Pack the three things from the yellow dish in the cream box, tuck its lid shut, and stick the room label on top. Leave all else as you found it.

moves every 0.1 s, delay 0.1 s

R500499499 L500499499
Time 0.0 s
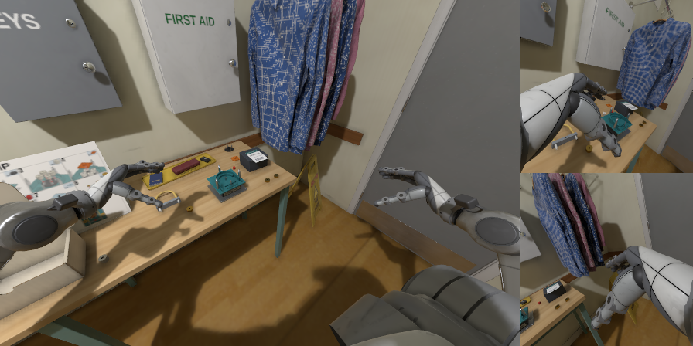C537 R591585350433551554547472584104t509490633i525612635m507613635r489613631e612627239 L427579342573552545530535411104t509510633i525388635m507387635r489387631e366603228 E472537

Ri499500500m500498500
Ri497500500m499479498r500489501
Ri494500500m498453484r499455493
Ri493500499m500443458r499437468
Rm501460455r500448443
Rm502484469r500478451
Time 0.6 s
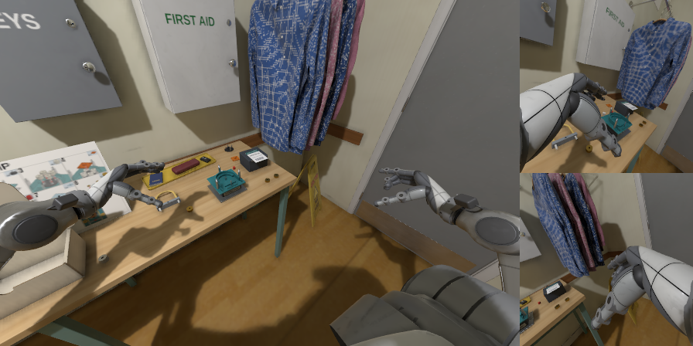C537 R591585350433551554547472584077t509490633i518612634m505555605r488554610e612627239 L427579343573552545530535411104t509510633i525388635m507387635r489387631e366603228 E472537

Rm501496488r501496478
Rm500499493r501500493
Rm500500495r501500497
hold
hold
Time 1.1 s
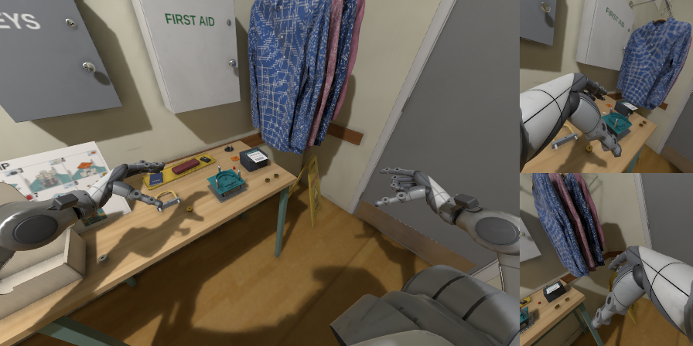C537 R591585350433551554547472584074t509490633i517612634m507547581r489543572e612627239 L427579343573552545530535411104t509510633i525388635m507387635r489387631e366603228 E472537

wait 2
Li498500500m499510500r500504501
Li495500500m498537491r499525499
Li493500500m499558467r499561478
Li494500500m501549451r500562450
Lr502536445
hold
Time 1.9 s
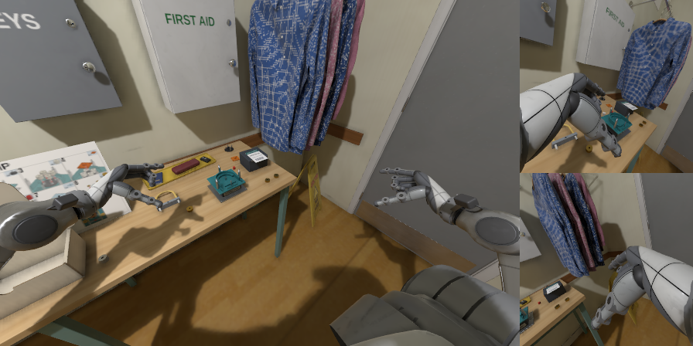C537 R591585350433551554547472584074t509490633i517612634m507547581r489543572e612627239 L427579342573552545530535411077t509510633i518388635m505447603r488448607e366603228 E472537

Lm501502492
Lr500500496
Lm500500496
hold
hold
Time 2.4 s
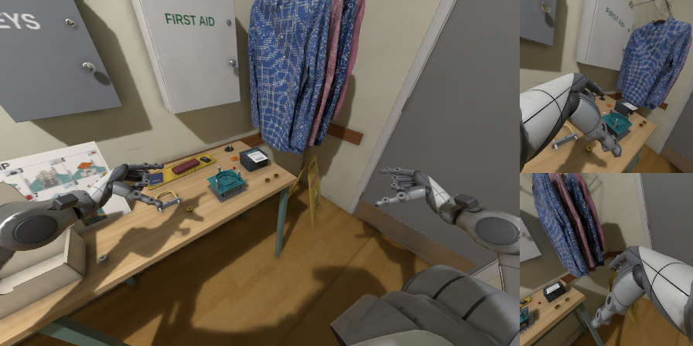C537 R591585350433551554547472584074t509490633i517612634m507547581r489543572e612627239 L427579343573552545530535411074t509510633i517388634m506453580r489457571e366603228 E472537

hold
B500500502
B502499510
B504498523
B507498536
B509497547
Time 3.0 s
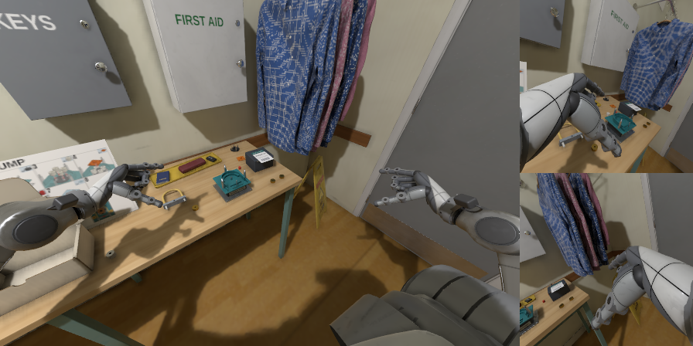C537 R591585350433551554547472584074t509490633i517612634m507547581r489543572e612627238 L427579343572552545530535411074t509510633i517388634m506453580r489457571e366603230 E472537

B511497558
B512496566
B513496571
B514496574
B514496574
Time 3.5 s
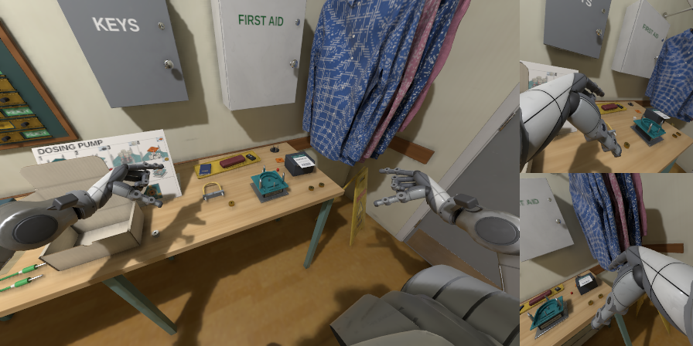C537 R591585350433551554547472584074t509490633i517612634m507547581r489543572e613627236 L427579343573552545530535411074t509510633i517388634m506453580r489457571e366603231 E472537

B513496572
B512496567
B511496560
B510497551
B507498539
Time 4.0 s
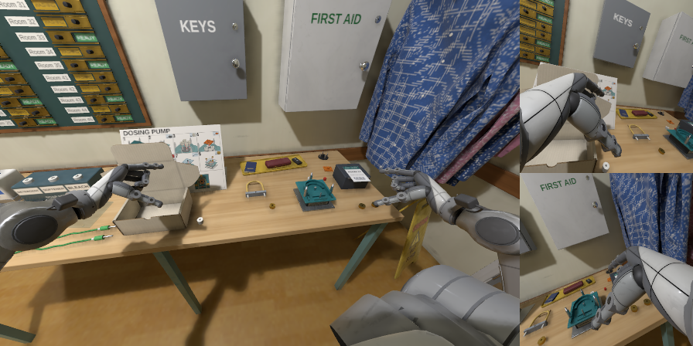C537 R591585350433551554547472584074t509490633i517612634m507547581r489543572e613627237 L427579342573552545530535411074t509510633i517388634m506453580r489457571e366603230 E472537

B505498526
B502499512
hold
hold
hold
